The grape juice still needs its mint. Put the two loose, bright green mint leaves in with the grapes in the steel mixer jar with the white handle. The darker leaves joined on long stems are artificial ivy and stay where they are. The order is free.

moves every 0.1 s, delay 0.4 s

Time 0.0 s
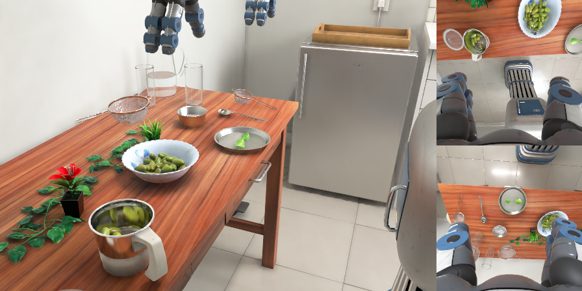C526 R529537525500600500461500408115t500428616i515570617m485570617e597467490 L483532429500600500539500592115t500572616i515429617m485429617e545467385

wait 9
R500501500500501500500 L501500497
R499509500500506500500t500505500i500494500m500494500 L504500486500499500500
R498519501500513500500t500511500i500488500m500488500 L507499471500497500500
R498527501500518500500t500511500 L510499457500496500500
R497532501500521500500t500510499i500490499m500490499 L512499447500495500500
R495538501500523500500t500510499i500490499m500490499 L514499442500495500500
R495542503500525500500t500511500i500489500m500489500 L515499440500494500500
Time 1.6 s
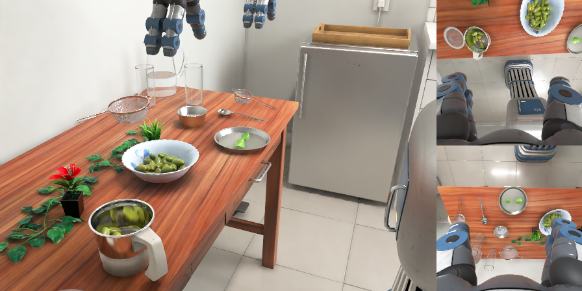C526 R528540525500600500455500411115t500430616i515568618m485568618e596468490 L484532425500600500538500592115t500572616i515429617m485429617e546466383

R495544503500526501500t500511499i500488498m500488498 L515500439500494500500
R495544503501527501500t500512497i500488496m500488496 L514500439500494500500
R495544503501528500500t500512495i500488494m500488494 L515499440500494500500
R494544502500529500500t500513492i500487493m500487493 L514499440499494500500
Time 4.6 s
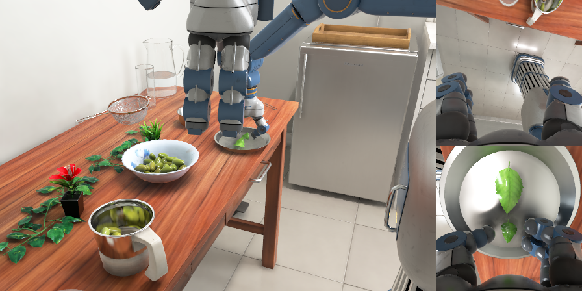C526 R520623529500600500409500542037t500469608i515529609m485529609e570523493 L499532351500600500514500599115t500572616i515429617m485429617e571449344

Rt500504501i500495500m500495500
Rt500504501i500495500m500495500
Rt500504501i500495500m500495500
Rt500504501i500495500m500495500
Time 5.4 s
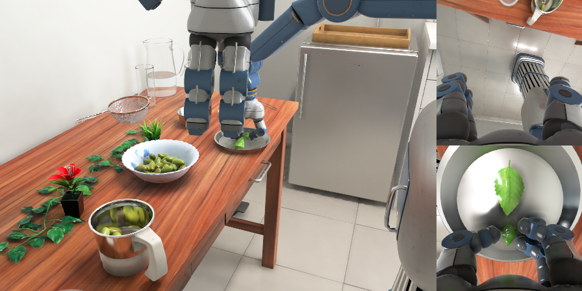C526 R520624529500600500409500542021t500477607i515521610m485521610e570524493 L500532351500600500514500599115t500572616i515429617m485429617e571449344

Rt500504501i500493501m500493501
Rt500500499i500498498m500498498
Rt500502498i500498497m500498497
R501503500t500502497i500499496m500499496
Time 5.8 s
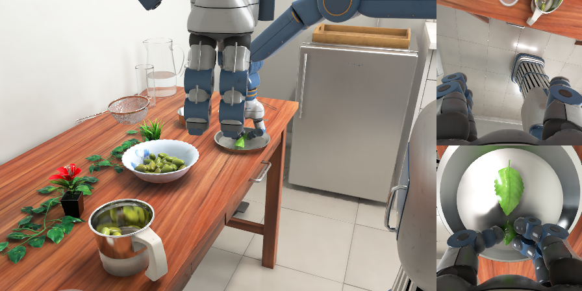C526 R520624529500600500409500542011t500481607i515515610m485515610e570524493 L500532351500600500514500599115t500572616i515429617m485429617e571449344

R501498500
R501493500i499498499m501498499
R500490500
R500488500
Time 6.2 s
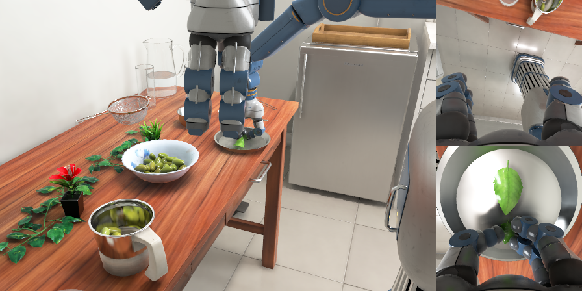C526 R519624529500600500409500542006t500482608i516511611m484511611e570524493 L500532351500600500514500599115t500572616i515429617m485429617e571449344

R500485500
R501484500
R500481500
R501481500
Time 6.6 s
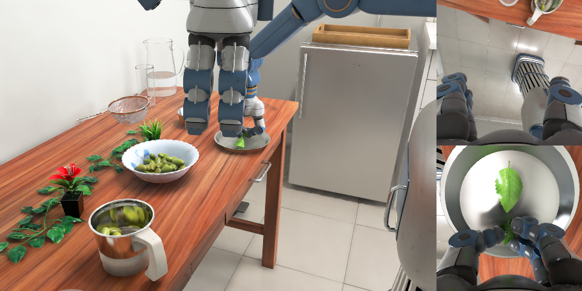C526 R520622529500600500409500542006t500483607i516511610m484511610e570522493 L499532351500600500514500599115t500572616i515429617m485429617e571449344

R500488500
R500496500
hold
hold
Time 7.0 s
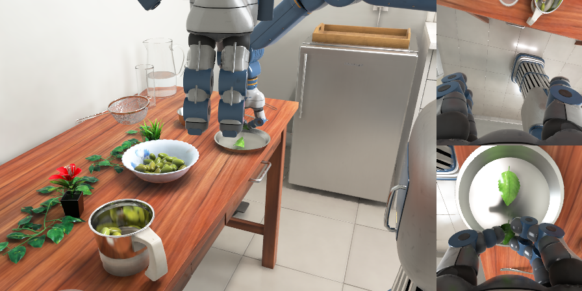C526 R520615529500600500409500542006t500482607i516511610m484511610e571515493 L499532351500600500514500599115t500572616i515429617m485429617e571449344

R495489487499502502500t500502499
R489479473499504504500i500499499m501499499
R483471462499505505500
R480468455498505506500
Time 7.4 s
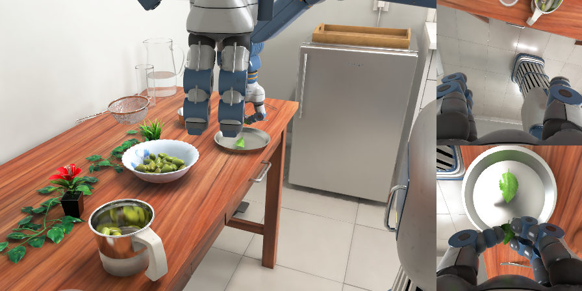C526 R520612529500600500409500542006t500482607i516511610m484511610e571513493 L499532351500600500514500599115t500572616i515429617m485429617e571449344

R477469451497506507500
R476474448497507507500
R475480445497507507500
R474485443496507508500
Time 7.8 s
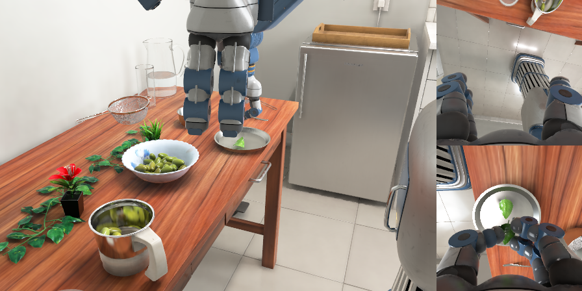C526 R515604519495600499412496546006t500482607i516511610m484511610e570503488 L499532351500600500514500599115t500572616i515429617m485429617e571449344

R474491442495508508500
R474495443495508508500
R474498442495508509500
R474500441495508509500
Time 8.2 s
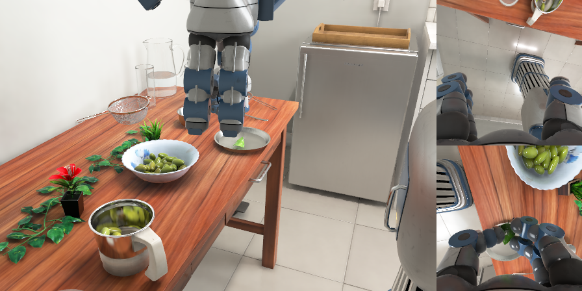C526 R504593497484599496417489555006t500483607i516511610m484511610e569490477 L499532351500600500514500599115t500572616i515429617m485429617e571449344

R474500442495508509500
R474500442495507508500
R473499442494507508500
R473499442494507508500
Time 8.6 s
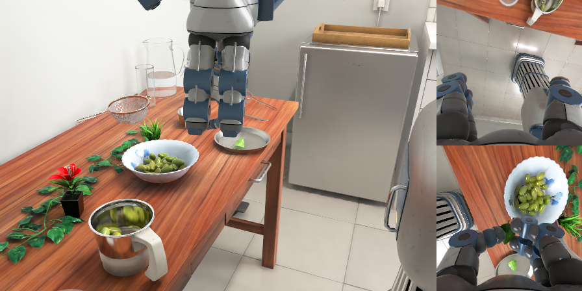C526 R490590468469595492428482567006t500483607i516511610m484511610e565488465 L499532351500600500514500599115t500572616i515429617m485429617e571449344

R474499442495507508500
R474500442495506507500
R474502442495505507500m501498499
R474504443495505506500
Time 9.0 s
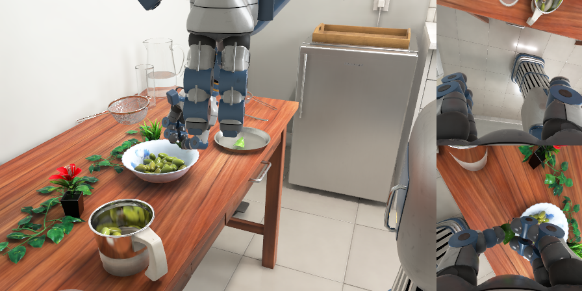C526 R478590443457589488439480576006t500483607i516511610m484511610e561491451 L499532351500600500514500599115t500572616i515429617m485429617e571449344

R476507447495504505500
R479509454496504505500
R483510465
R488509475
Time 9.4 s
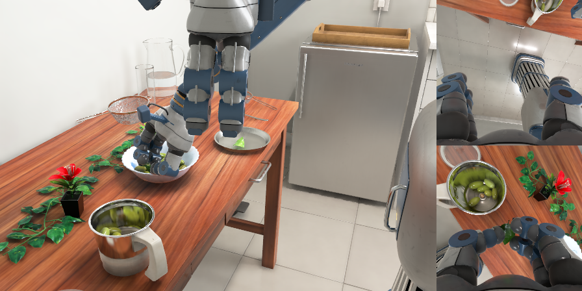C526 R466591417447584486448480583006t500483607i516511610m484511610e559500434 L499532351500600500514500599115t500572616i515429617m485429617e571449344

R494505487
R499501496m500499499
hold
hold
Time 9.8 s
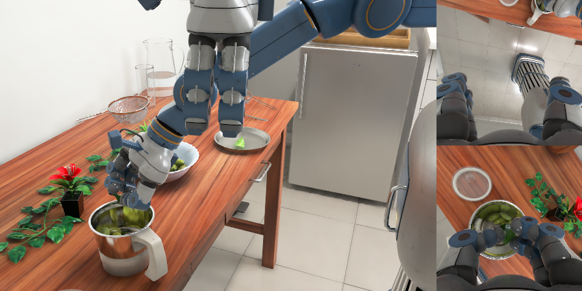C526 R457595399442580485453482586006t500483607i516511610m484511610e558517420 L499532351500600500514500599115t500572616i515429617m485429617e571449344

R501503500t500501499
R502506500t500499500i499503500m501502500
R502507500500500499500t500495500i499509500m501509501
R502505499t500492501i499512501m501511501
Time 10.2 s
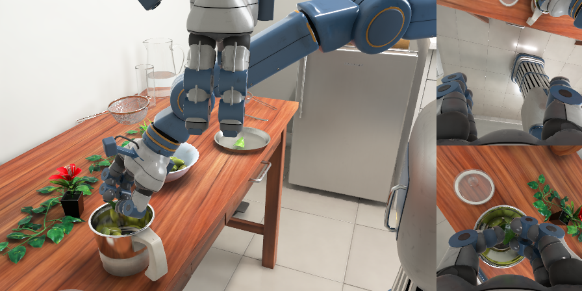C526 R456596397442580485453482586006t500483607i516511610m484511610e558523419 L500532351500600500514500599115t500572616i515429617m485429617e571449344

R501503499500500499500t500492501i500512500m500512500
hold
Rt500497500m500505499
hold
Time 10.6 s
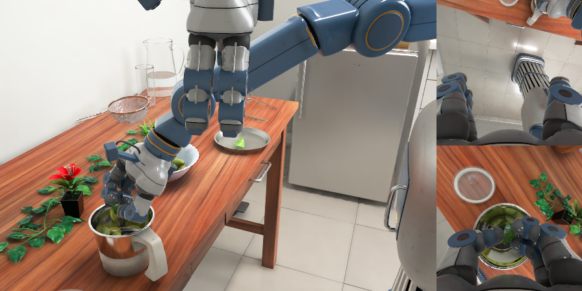C526 R457598397442580485453482586008t500482607i515513609m484513610e558525419 L499532351500600500514500599115t500572616i515429617m485429617e571449344

R501499500
hold
R502493506
R507482517500501500500
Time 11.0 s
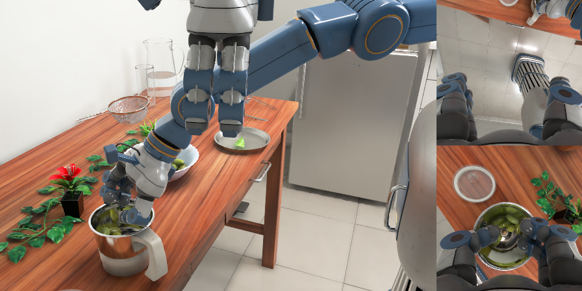C526 R457599397443581485452482586027t500474608i515524609m485524609e558526419 L499532351500600500514500599115t500572616i515429617m485429617e571449344

R515477531497505497500
R522482544492512494500
R525489554489519491500t500495500i500506500m500506500
R527495558488523489500t500492500i500509500m500509500
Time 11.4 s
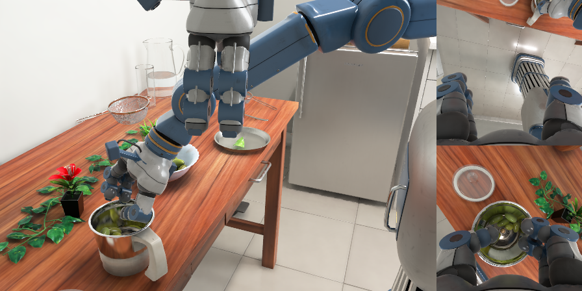C526 R458597399443581485453482586028t500474608i515525609m485524609e558523419 L499532351500600500514500599115t500572616i515429617m485429617e571449344

R527499559487526488500t500492500i500508500e503475527
R527501559486529487500
R527502559486532486500
R527502559487535486500
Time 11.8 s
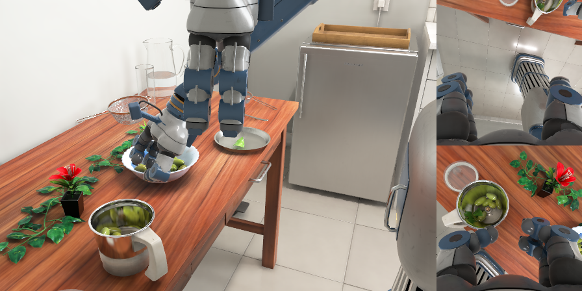C526 R468590419448584487471497596031t500472608i515526609m485526609e559501428 L499532351500600500514500599115t500572616i515429617m485429617e571449344

R527502559488537486500
R527501559489538486500
R527502559490538487500
R526502559491539487500
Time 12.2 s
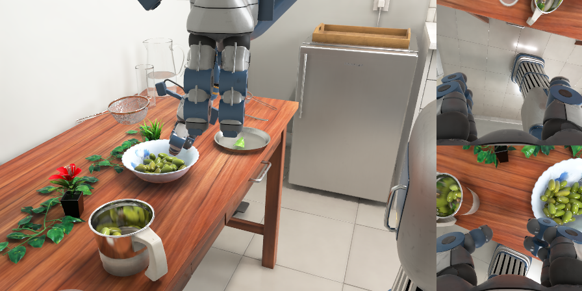C526 R480590444459590489517520597044t500466608i515533609m485533609e561492440 L499532351500600500514500599115t500572616i515429617m485429617e571449344

R526505558492539487500
R526510557494538488500
R526516556496537489500
R525520555498536490500
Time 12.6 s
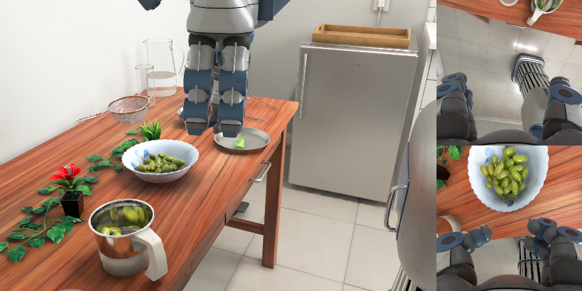C526 R492591470472596493571525566045t500465608i515533609m485533609e562490447 L499532351500600500514500599115t500572616i515429617m485429617e571449344

R524523551499534491500
R522525545500531492500
R518523537500527493500
R513518527501524494500
